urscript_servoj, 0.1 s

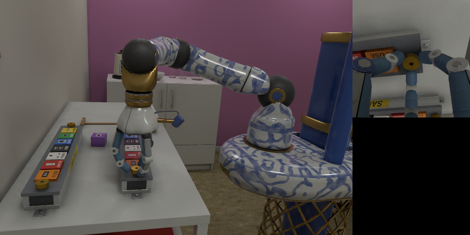R joints 31 73 91 98 107 -89 -162, 516 150 922, 1 -1 -100, 66 75 0, 25, tips 0 -20 147, 18 10 146, -18 11 146. Torso joints 510. Base. Camera 601 730 1214, -28 -92 -28, -96 27 6
servoj([0.5349, 1.2725, 1.5917, 1.7046, 1.8595, -1.5552, -2.8223])
rq_move(210)
set_thumb([0.000, -0.020, 0.147])
set_index([0.018, 0.010, 0.146])
set_middle([-0.018, 0.011, 0.146])
set_torso([0.510])
set_base([0.000, 0.000, 0.0000])

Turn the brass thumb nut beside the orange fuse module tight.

servoj([0.5326, 1.2589, 1.5759, 1.7052, 1.8723, -1.5406, -2.5889])
rq_move(241)
set_thumb([0.000, -0.016, 0.145])
set_index([0.012, 0.007, 0.143])
set_middle([-0.012, 0.007, 0.143])
